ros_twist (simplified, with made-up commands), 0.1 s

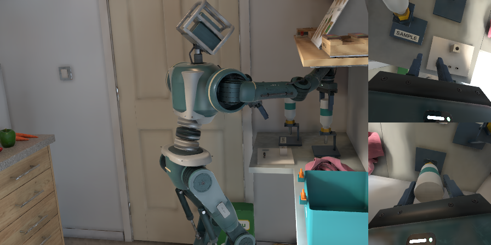R 624 -152 232, -1 0 -100, 25 97 0, 65. L 428 64 177, 40 -28 -87, -57 -82 0, 36. Base. Camera -775 -1599 675, 40 89 -24, 90 -42 -6

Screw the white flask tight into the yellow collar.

right_twist: {linear: {x: 0.007, y: 0.001, z: 0.002}, angular: {x: 0.00, y: 0.01, z: 1.05}}
right_gripper: {position: 0.050}
left_twist: {linear: {x: 0.000, y: 0.000, z: 0.000}, angular: {x: 0.00, y: 0.00, z: 0.00}}
left_gripper: {position: 0.036}
cmd_vel: {linear: {x: 0.000, y: 0.000}, angular: {z: 0.00}}
